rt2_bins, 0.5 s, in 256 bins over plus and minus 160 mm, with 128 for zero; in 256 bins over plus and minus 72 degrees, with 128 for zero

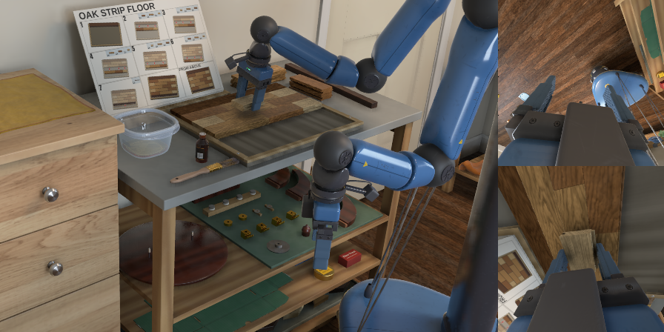R 576 -223 868, 13 -14 -98, -72 67 -19, 57. L 381 457 828, 0 0 -100, 0 -100 0, 94. Base. Camera 500 1690 1626, 3 -89 -45, -100 -7 7

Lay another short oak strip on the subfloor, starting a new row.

0 129 226 126 128 128 127 127 128 128 128 128 128 128 0 128 128 128
